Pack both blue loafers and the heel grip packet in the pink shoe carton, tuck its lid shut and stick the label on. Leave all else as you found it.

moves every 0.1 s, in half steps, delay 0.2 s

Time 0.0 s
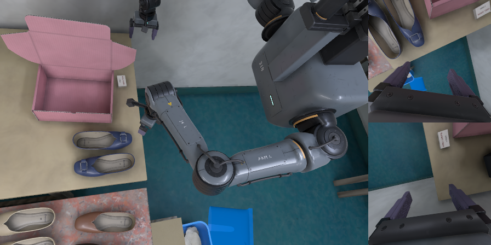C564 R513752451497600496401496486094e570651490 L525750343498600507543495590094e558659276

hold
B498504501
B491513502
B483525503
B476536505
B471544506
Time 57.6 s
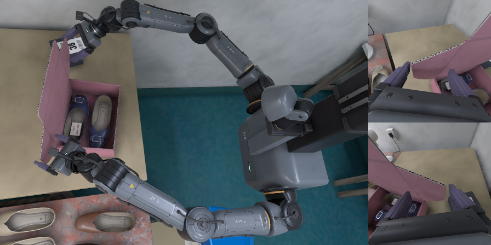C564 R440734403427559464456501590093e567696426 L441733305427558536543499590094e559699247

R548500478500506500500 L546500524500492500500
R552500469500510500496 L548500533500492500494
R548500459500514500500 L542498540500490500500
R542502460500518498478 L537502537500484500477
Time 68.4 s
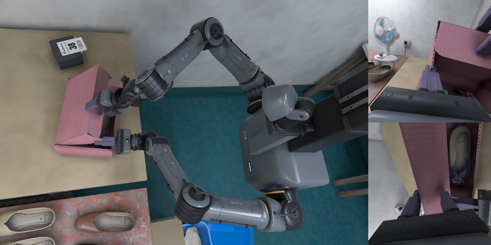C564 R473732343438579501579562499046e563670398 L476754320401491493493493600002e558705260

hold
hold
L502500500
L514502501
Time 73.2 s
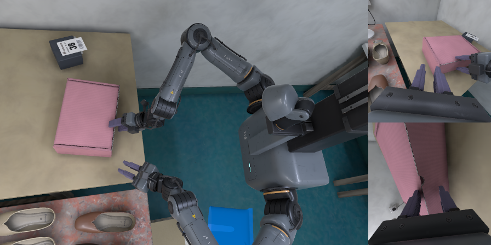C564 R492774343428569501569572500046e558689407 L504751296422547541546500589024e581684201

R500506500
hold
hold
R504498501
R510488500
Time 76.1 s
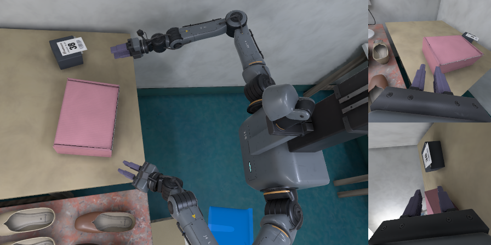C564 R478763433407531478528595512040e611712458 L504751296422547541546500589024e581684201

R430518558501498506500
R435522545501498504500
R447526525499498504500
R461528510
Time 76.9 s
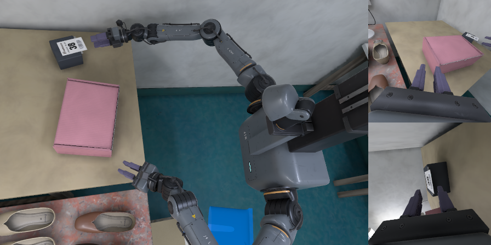C564 R456772447407525474522597513040e587720446 L504751296422547541546500589024e581684201

hold
hold
R494502499
R486502497
R477506491500502500500
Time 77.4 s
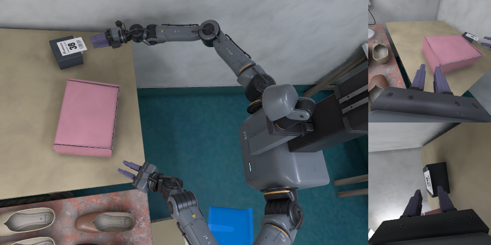C564 R456773447407525475522597513040e586720445 L504751296422547541546500589024e581684201

R470508489
R462508487500504500500
R462508487
R472506490
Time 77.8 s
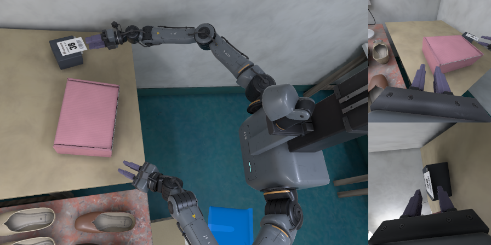C564 R449774444406525476523597512040e580724440 L504751296422547541546500589024e581684201

R485506495
R494502499
hold
hold
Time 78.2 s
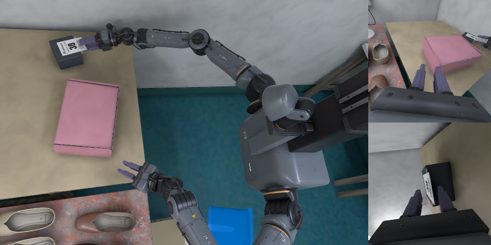C564 R445776443406525477523597512040e577726436 L504751296422547541546500589024e581684201

R500500502502502500460
hold
R500500500500500500500
hold
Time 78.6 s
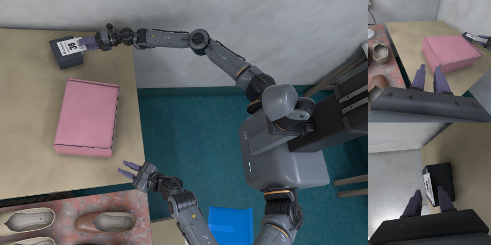C564 R445775443406525478523597513040e577726436 L503751296422547541546500589024e581684201

hold
hold
hold
hold
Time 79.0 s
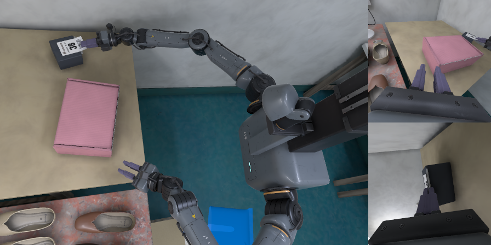C564 R445775443406525477522597513000e577726436 L503751296422547541546500589024e581684201

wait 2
R503502503 L497500503500502500500
R507498504 L492500507
R511490506 L490500508498504500500
R516484510500500500500 L492500510498504498497
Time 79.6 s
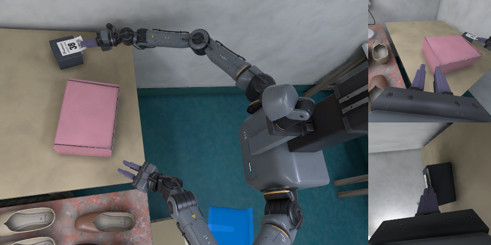C564 R445775443406525477522597512000e577726436 L503751296422547541547500588024e581684201

R515468507 L487498513500504498500
R509452504 L480498516498506500500
R505438503 L475498519498508500500
R504432501500500502500 L475498521498508498497
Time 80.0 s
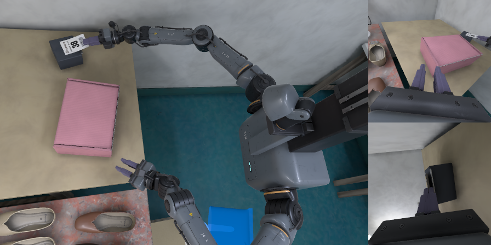C564 R448769444406524478522597512000e582720442 L500750299424548543550500587021e579684204

R506434493 L474498523498508498500
R508440481498502502500 L472498525498510498500
R514454464498506502500 L470498524498510498500
R518470445500508500500 L470496524498510498496
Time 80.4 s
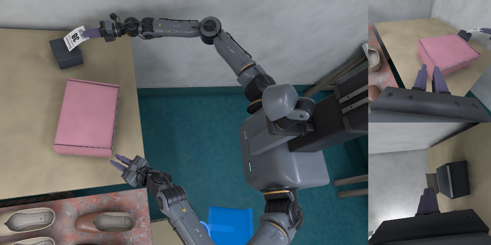C564 R449755444405523478521597512000e587712446 L494750304428550547555501583018e575685208

R525486426500510500500 L470498526498510498500
R530496412500512502500 L468498526497510497500
R530498410500512502500 L467498528497512497500
R527498414500512502500 L467496528498512498496
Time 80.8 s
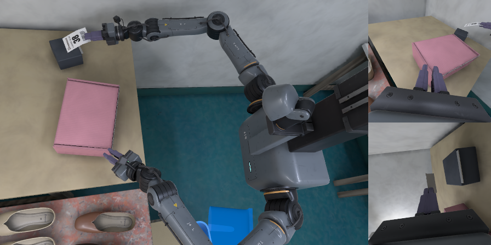C564 R453749432404523483521597510000e592710450 L488750309432552552561501579014e573685213

R527498414500512500500 L465498527498510498500
R531498408500512500500 L465498527497510497500
R531498406500514502500 L467498528497512497500
R531500406500514502500 L467498528498510498500
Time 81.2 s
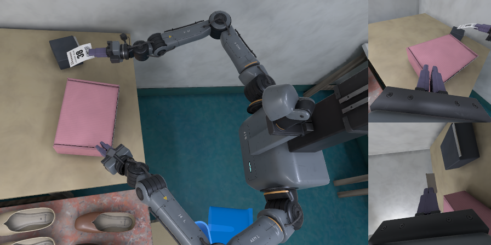C564 R461749410403522494521597508000e592710450 L479749316439555557568501573010e567686222

R529498408500512502500e461480475 L468498526498510498500
R527498414500512500500 L470496524498510498497e489506543
R529494414500514500500 L470496524498510500500
R530498410500514502500 L470496524498510500500
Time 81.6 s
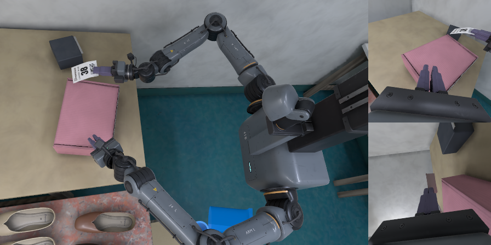C564 R467749392402521502521598505000e586709446 L473749321444557560574501568010e565688229

R526502410500512502500 L475500521498508498500
R520504410500510500500 L477498520498506498492
R512506408 L477498520498506500500
R506508407500504500500 L478500518498508500500
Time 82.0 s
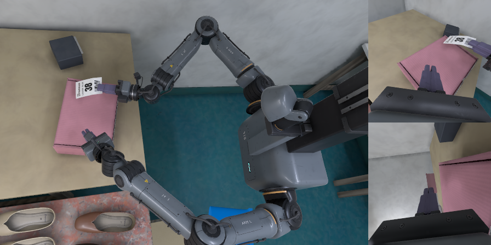C564 R474748370403520513520598503000e573712434 L466748327450559564579500562000e562691240

R503510415 L483500513
R501510429 L488498508500504500500
R501506449 L490498506
R501504467 L492500508498502498500
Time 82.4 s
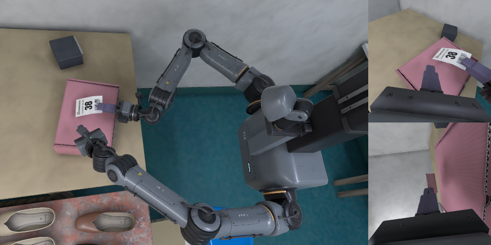C564 R475750352403520516521598502000e565718424 L462748330453560565581500558000e560693246

R499502485 L496500507
L499500504500500500500
L500500500
hold
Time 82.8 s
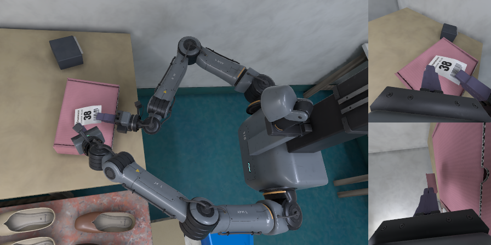C564 R475751344403520516521598502000e561721418 L460748332455561566583500556000e560694249

hold
hold
R500508500 L499504504
R500520498500498500500 L499508506
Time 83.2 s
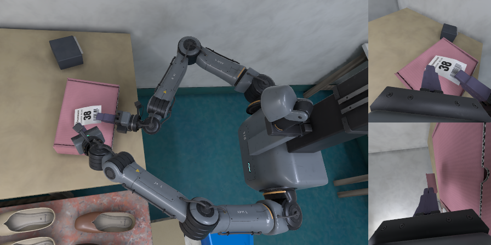C564 R475751344403520516521598502000e561721418 L460748332455560566583500556000e560694249

R502530498 L498512510
R504536501 L495514513500498500500
R510538500498498498500 L496520518
R514536501499498496500 L495524521
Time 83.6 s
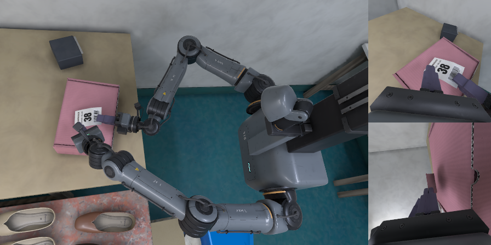C564 R476756344403520515520598503000e561719417 L460750333455560566582500557000e559695251

R516532503501500494500 L495530523
R516526503501500494500 L496534526
R514518501501500496500 L497536524
R510512500501500496500 L498532520
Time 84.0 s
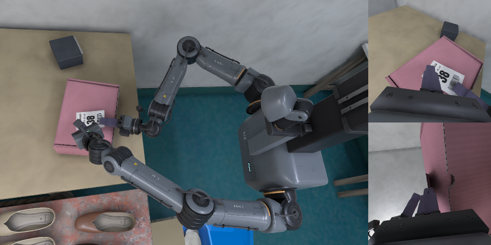C564 R479763344404523514524597503000e560719416 L459756338455561566582500557000e559700256

L497530512
R500502500 L499526506
L500522502
L500516502
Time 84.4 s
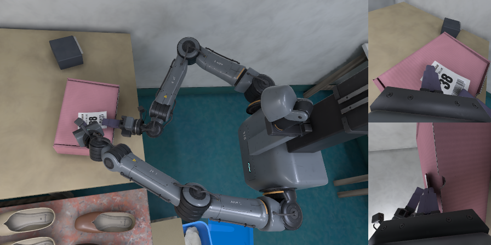C564 R480766345404525514526597503000e561721417 L458763342455561565582500557000e558706262

L500512500
R500500500500500500510 L500508500
R500498500500500500508
R500496500500500500516
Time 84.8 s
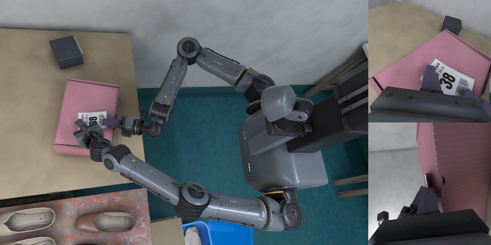C564 R480765345404525514526597503000e561721417 L458766342454560566582500557000e558708262

R500494500 L502506500
R500494500500500500509
R502496500
R508496500
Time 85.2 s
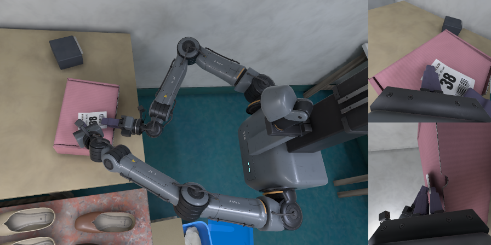C564 R480764344404525514526597503009e561722417 L458766342454560566582500557000e558708262

R526494495
R544494493500500500505
R560492497
R567486503498500498526 L504506501
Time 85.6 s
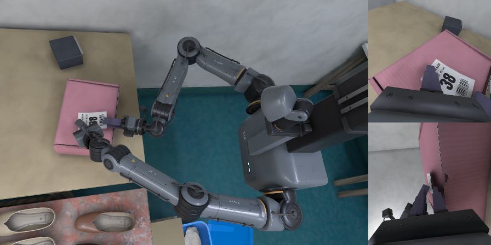C564 R484763344404525514526597503024e562722418 L458766342454560566582500557000e558708262

R567476519500500492500 L511506505
R567472539503500486540 L519506506
R564466551503500486528 L530508511
R558464552503500486529 L536508514
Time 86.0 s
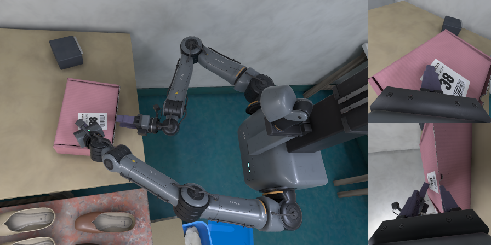C564 R498759346405529514530595503057e567728425 L459766342454560566582500557000e558708262

R546468543503500488500 L536508512
R534478532502502492500 L535508508
R516488518 L539508507
R503494507500500500500 L541510507
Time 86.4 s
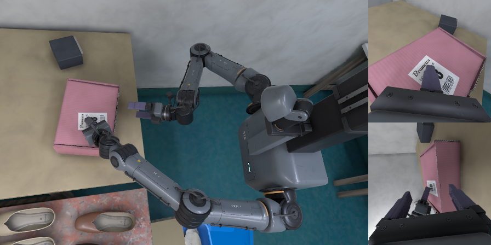C564 R510752357409538514539592505094e583747434 L466766345454560566582500557000e558704257

R500498502 L541510507
L542508505
L538502504
L529490500498500500510
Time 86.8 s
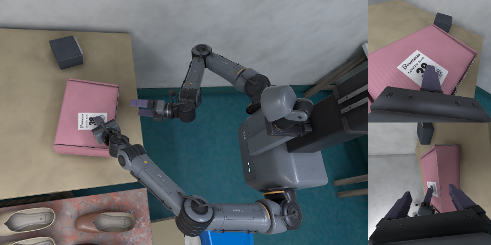C564 R511751358409539514540592505094e586749435 L475766347454560566582500557000e559701251

L520470494500498500508
L512454482500494500539e509458477
L511446457502484500500
L518444438502478500540
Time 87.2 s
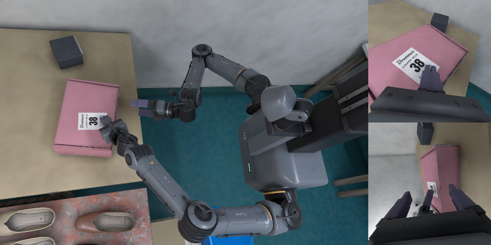C564 R511751358409539515540592505094e586749435 L481762346453560565581500558010e559697247

L521444425502474502540
L519444424502472502540
L515456440502476500540
L509468459502484500540
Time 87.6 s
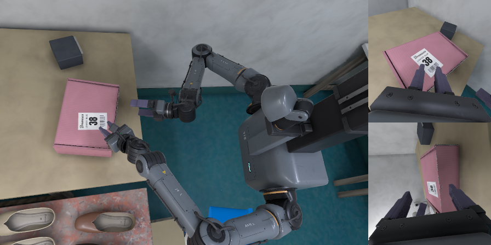C564 R511751358409539514540592505094e586748435 L484750332441558556570500572035e564686235

L505486479500492500540
L501496494500496500532
hold
hold
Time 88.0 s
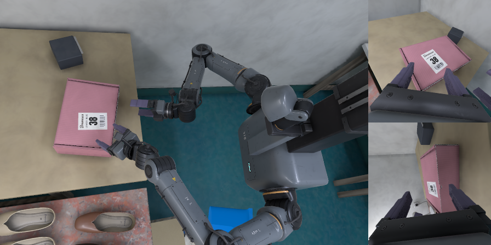C564 R511751358409539515540592505094e586748435 L486744324435557550561500579091e568681227

hold
hold
hold
hold
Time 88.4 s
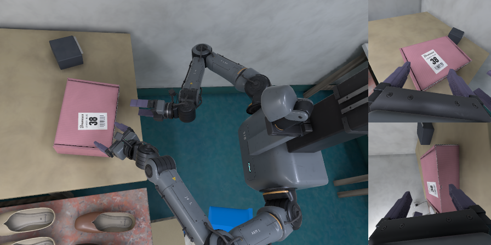C564 R511751358409539515540592505094e586748435 L486744325435557550561500579094e568681227

hold
hold
hold
hold
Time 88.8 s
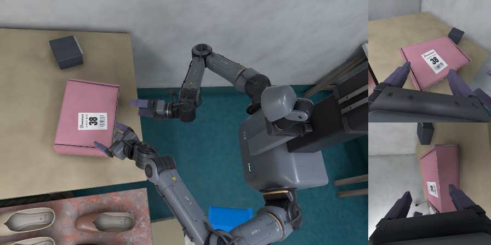C564 R511751358409539515540592505094e586748435 L486744325435557550561500579094e568681227

done
